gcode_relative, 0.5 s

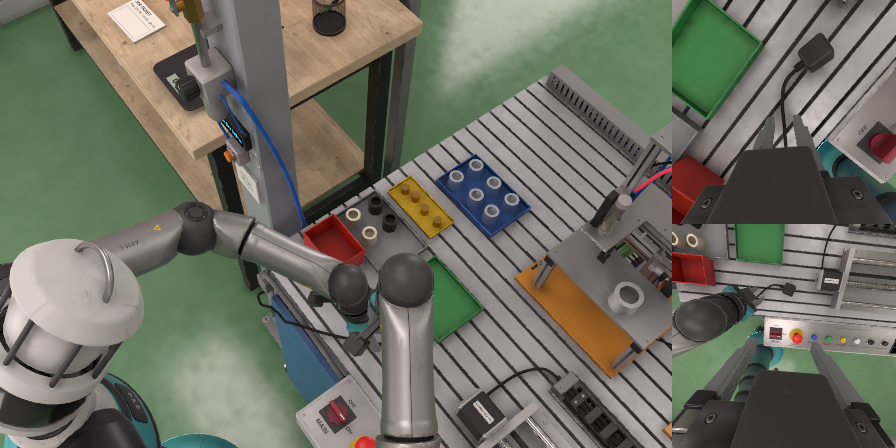R 439 -146 303, 0 0 -100, 0 -100 0, 80. L 496 -52 37, 18 -19 -97, -72 -69 0, 26. Camera 167 -380 1279, 29 40 -87, 81 -59 -1

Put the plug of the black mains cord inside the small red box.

T2 G91 G1 X1.6 Y-1.7 Z-10.4
